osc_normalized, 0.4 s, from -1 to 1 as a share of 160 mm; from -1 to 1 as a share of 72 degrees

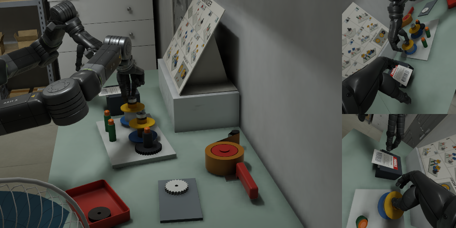R 563 46 964, 0 0 -100, 40 92 0, 37, tips 16 22 124, 24 74 126, 6 74 125, -10 41 66, -21 40 59. L 455 199 1018, -1 0 -100, -81 58 0, 96, tips 15 12 123, 21 -106 124, 4 -106 125, -12 -107 122, -28 -105 102. Base. Camera 441 -1450 1537, 16 90 -40, 98 -19 -4

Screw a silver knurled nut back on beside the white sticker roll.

[0.071, -0.156, 0.000, -0.001, 0.000, 0.172, 0.28, -0.009, -0.029, 0.007, 0.000, -0.009, -0.001, 0.000, -0.013, 0.000, 0.000, 0.000, 0.000, 0.000, 0.000, 0.000, -0.002, -0.011, 0.003, 0.000, 0.000, 0.000, -1.00, 0.000, 0.000, 0.000, 0.000, 0.000, 0.000, 0.000, 0.000, 0.000, 0.000, 0.000, 0.000, 0.000, 0.000, 0.000, 0.000, 0.000, 0.000]
